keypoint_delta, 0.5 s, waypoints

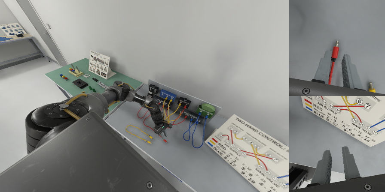R 590 466 42, 5 97 25, 98 -1 -18, 20. L 154 747 291, 33 86 -38, -75 0 -66, 20. Base. Head 39 46. Camera 808, 0 72 70, 100 0 0

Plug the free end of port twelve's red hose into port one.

R500500500 L507545492500502503500502503 B500500500 E499500
